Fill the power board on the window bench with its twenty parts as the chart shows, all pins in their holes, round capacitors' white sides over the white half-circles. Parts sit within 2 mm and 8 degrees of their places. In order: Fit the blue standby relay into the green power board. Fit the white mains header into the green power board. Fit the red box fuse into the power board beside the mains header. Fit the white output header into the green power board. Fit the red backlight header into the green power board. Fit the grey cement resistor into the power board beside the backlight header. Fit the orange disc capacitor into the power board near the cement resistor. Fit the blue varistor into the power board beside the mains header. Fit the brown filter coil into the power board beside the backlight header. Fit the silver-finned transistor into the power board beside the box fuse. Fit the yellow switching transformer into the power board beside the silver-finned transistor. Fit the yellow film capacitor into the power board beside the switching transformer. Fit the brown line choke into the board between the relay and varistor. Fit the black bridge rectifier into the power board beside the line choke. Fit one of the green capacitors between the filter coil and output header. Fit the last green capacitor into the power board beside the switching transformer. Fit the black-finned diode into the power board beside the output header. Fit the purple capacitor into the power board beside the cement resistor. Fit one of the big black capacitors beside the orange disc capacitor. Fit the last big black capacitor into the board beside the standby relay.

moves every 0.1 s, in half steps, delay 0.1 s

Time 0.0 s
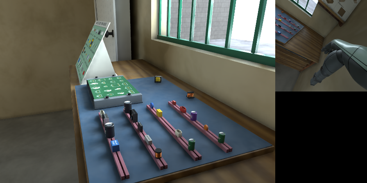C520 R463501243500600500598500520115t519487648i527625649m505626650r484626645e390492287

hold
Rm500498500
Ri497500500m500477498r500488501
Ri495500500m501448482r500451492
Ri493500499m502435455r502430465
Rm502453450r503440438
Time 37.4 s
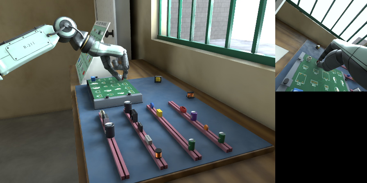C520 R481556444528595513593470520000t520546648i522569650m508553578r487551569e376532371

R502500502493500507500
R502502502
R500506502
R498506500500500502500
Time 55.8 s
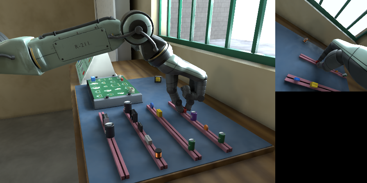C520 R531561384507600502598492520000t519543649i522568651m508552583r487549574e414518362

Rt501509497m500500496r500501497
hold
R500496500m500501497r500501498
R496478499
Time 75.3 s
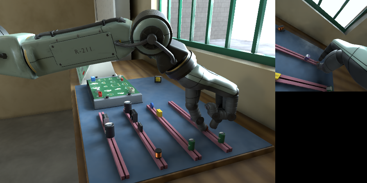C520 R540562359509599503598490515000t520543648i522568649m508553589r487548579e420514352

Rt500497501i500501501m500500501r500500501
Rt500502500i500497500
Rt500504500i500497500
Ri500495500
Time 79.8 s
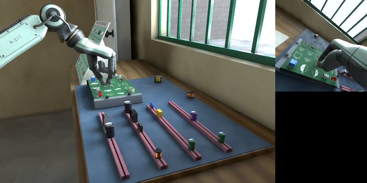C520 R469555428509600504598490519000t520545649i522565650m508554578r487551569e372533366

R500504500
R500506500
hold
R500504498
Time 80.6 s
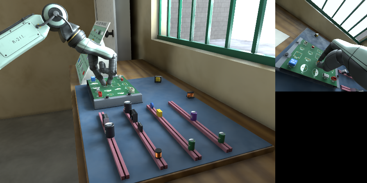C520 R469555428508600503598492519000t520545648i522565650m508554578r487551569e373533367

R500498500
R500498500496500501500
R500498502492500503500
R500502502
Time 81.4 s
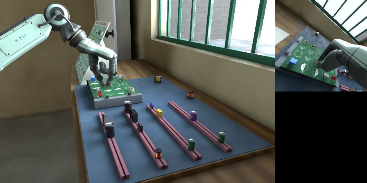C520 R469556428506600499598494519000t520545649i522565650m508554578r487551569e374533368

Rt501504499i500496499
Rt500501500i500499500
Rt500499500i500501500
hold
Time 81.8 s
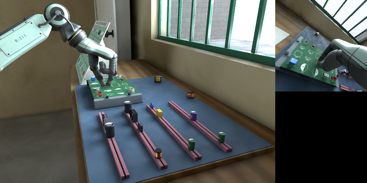C520 R469556428506600499598494519000t520545649i522566650m508554578r487551569e374533368

Rt500499500
Rt500499500i500501500
Rt500497500i500503500
Rt500496500
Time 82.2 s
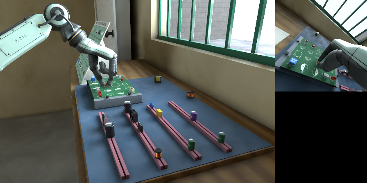C520 R469556428506600499598494519000t520543649i522567650m508554578r487551569e374533368

hold
hold
Rt501498500
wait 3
R507484493
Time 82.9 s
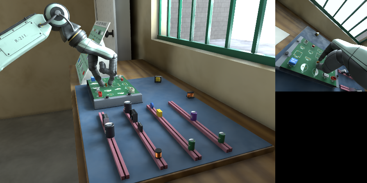C520 R469556428506600499598494519003t520539648i522569650m508554578r487551569e374533368

R518472484t500498500i500503500m500500501r500500501
R539474465t499497500i499505500m500498504r500499505
R558486446502500498500t499498500i499505500m500499504r500499506
R570494435502502498500r500499507
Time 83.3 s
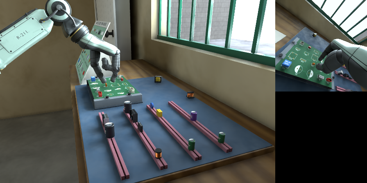C520 R475551422507600500598494519006t520537649i522573650m508553581r487550572e378532368

R574498432502502498500i499502500m500500503r500499506
R577500430502502498500
R575500430m500500503
R572500432501502496500m500500503r500500501
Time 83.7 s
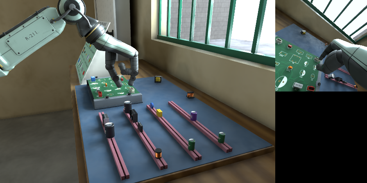C520 R492551407507600502598493518008t520537649i521575650m508552584r487549579e387530366

R570502435503502496500
R561508444m500500503
R549512454500502498500m500500503
R532520472
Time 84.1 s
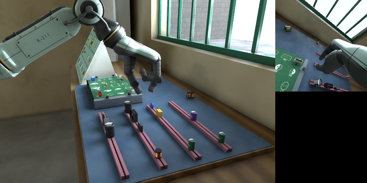C520 R506552394508600503598492517008t520537649i521576650m508552588r487549580e395527364

R514524488
R505514497
R500504500
hold
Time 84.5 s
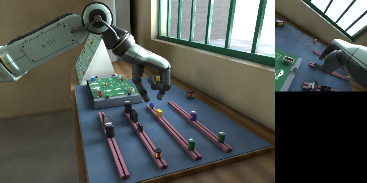C520 R510556391508600503598491517008t520537649i521576650m508552589r487549580e395527363

hold
R498508500t500501500i500499500
R498516500i500498500
R498518500t500503499i500497499
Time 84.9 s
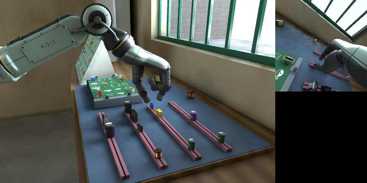C520 R509558391509600503598491517007t520537649i521575650m508552589r487549580e394528363

R500518500t500505499i501494499m500500497r500500497
R500514500t500502500i500497500m500500501r500499500
R500510500t500499500i500501500m500500501r500500501
Rt500503499i500497499m500501500r500501500
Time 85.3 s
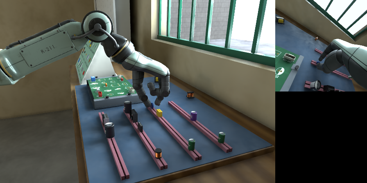C520 R509561391509600503598491517002t520540648i521571650m508552589r487548579e394528363

Rt500501500i500500501m500501500r500500501
Rt500500501i500499500
Rt500503500i500497499m500500498r500500498
Rt500500501i500498500m500500501r499500500
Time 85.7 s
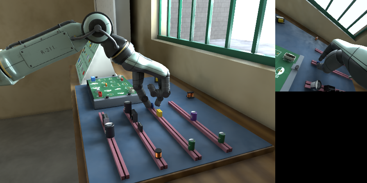C520 R509561391509600503598491517001t520541648i522569649m508553589r487548579e394528363

Rt500504500i500498501r500500501
Ri500499501
Rt500505500i501495500
Rt500504500i501494500
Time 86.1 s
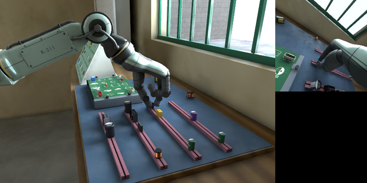C520 R509561391509600503598491517000t520544649i522567651m508553590r487548580e394528363

Rt500501500i500498500
Rt501504498i501495497m500499498r500500498
Rt501506498i501494497m500499496r500500496
Rt501511497i501493497
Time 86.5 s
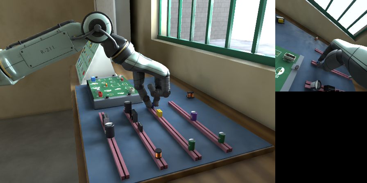C520 R509561391509600503598491517000t520544649i522565650m508552588r487548578e394528363

Rm500500496r500500496
Rt500508498i501492498m500500496r500500497
Rm500500496r500500497
Rm500500496r500500497
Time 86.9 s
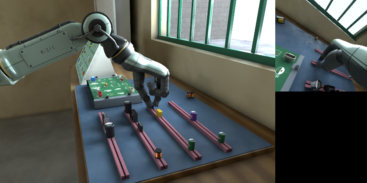C520 R509561391509600503598491517000t519546649i522566651m508552583r487548574e394528363

hold
Rt501508498m500500497r500501497
R500498500
R498480502m500501498r500501498
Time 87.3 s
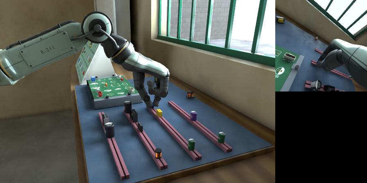C520 R509561391509600503598491517000t519546649i522565651m508552579r487549570e394528363

R495460507r500502499
R482450528500500498500
R467450550
R454466568500500498500
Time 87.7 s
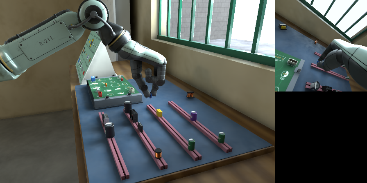C520 R505551397510599503598490517000t519546649i522566651m508553578r487551569e393528365

R448482580503500496500
R443496585
R443500587500500498500
R445500585501498496500
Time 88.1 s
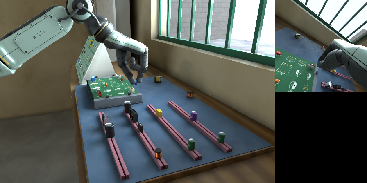C520 R493548415513599504598487516000t519546649i522566651m508553578r487551569e386530369

R443502585
R443500585503500496500
R443500585503500496500
R446502583
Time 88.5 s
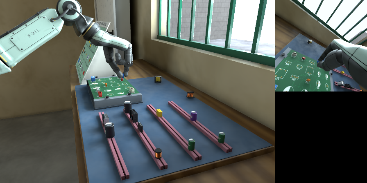C520 R481549434516599505597483516000t519546649i522566651m508553578r487551569e380531373

R448506580502498498500
R456510570
R464516555500500498500
R477522533500500498500
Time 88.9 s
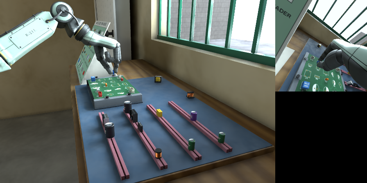C520 R471551449518598505597482517000t519546649i522566651m508553578r487551569e378530377

R490524517
R497516504
hold
hold
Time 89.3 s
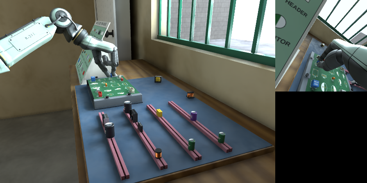C520 R470554451518598505597481517000t519546649i522566651m508553578r487551569e377531377

hold
R500500500499500506500
R502502500497500510500
R504504503497500508500
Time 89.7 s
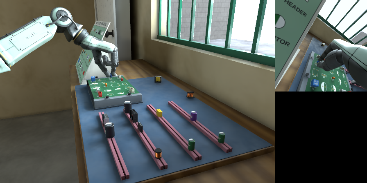C520 R470554451515599504597485517000t519546649i522566651m508553578r487551569e378530378

R502506502
Rt502508498
hold
hold
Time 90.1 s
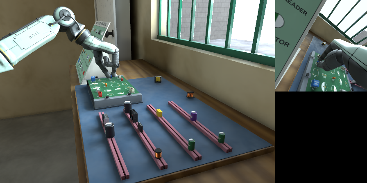C520 R470555451513599504598486517000t520546649i522566651m508553578r487551569e379530379

hold
R500502500
R500504500t501506498i501494498
Rt500502499i500498499
